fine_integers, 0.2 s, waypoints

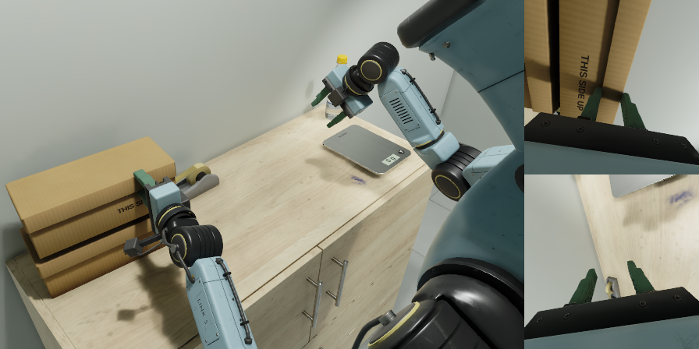R 575 -299 218, 58 1 -82, -81 -3 -58, 55. L 639 179 209, 99 -12 -2, 2 -1 100, 35. Camera -23 504 782, 56 -56 -61, -69 -72 2
57530,-29931,21837,-19007,18325,-5920,5506,63911,17865,20939,12825,11355,11127,3485

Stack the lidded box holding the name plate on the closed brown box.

57504,-29937,21856,-19005,18322,-5923,5506,63936,18014,20751,12710,11161,11283,2493
